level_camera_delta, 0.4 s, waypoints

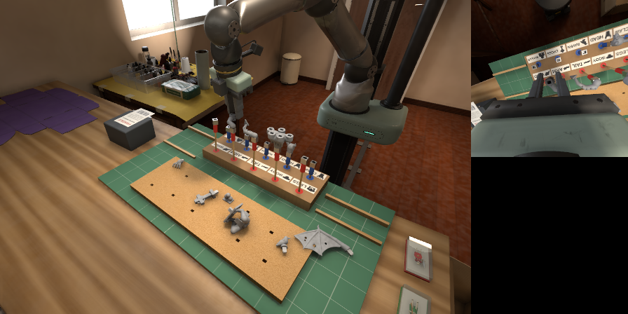R 0 318 618, 12 98 17, 65 5 -76, 24. Base. Camera 491, 0 61 79, 100 0 0

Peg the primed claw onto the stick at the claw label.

R499497500501500500500 B500500500
